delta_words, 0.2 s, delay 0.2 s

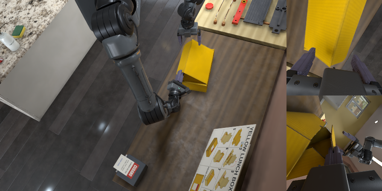R 26 1074 676, 28 0 96, -73 -65 21, 2. L 94 1024 842, 9 99 -13, -97 12 23, 94. Base. Camera 2015, -15 88 45, 99 17 0

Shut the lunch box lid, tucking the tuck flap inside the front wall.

R right 2 down 8 near 1 tipnear 3 tipright 12 close 2 L left 1 down 3 near 9 tipaway 2 cw 2 tipleft 1 B500500500
